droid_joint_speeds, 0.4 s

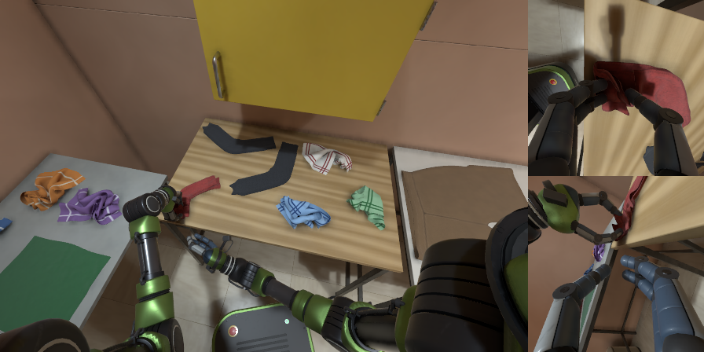R joints -49 -3 66 163 -56 -15, 423 194 806, 71 69 -14, 24 -43 -87, 14, tips 0 -16 146, 12 15 147, -12 16 146. L joints 10 0 105 23 -60 150, 552 255 805, 15 -5 -99, 95 -28 16, 23, tips 0 21 146, 12 -20 146, -12 -19 146. Torso joints 600. Base. Head -9 54. Camera 104 -10 1595, 57 -9 -81, -15 -99 0

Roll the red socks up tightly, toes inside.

[0.00, 0.00, 0.00, 0.00, 0.00, 0.00, 0.89, 0.000, 0.000, 0.000, 0.000, 0.000, 0.000, 0.000, 0.000, 0.000, -0.03, 0.06, -0.02, -0.09, -0.10, 0.07, 0.76, 0.000, 0.007, 0.000, 0.000, -0.009, 0.000, 0.000, -0.013, 0.002, 0.000, 0.000, 0.000, 0.000, 0.00, 0.00]
